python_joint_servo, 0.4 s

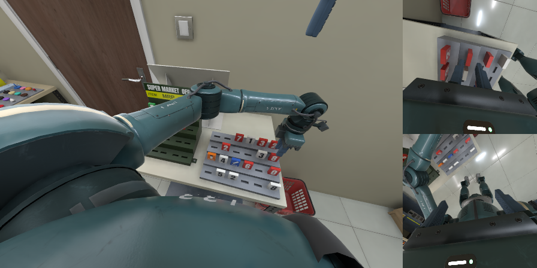R joints 154 13 -101 86 -29 100 -108, 288 -4 539, 0 0 -100, 0 -100 0, 110. L joints 79 4 -86 61 -101 87 -12, 533 -12 122, -1 -1 -100, -93 -36 1, 27. Torso joints 490. Base. Head 37 47. Camera 93 47 558, 55 41 -73, 60 -80 0
right.servo_j([2.682, 0.224, -1.766, 1.499, -0.503, 1.744, -1.882])
right.gripper.move(0.110)
left.servo_j([1.376, 0.071, -1.497, 1.070, -1.760, 1.526, -0.211])
left.gripper.move(0.027)
torso.move(0.490)
base.move(0.000, 0.000, 0.000)
head.move(0.642, 0.822)

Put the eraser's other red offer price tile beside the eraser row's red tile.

left.servo_j([1.369, 0.070, -1.499, 1.067, -1.766, 1.513, -0.213])
head.move(0.639, 0.820)
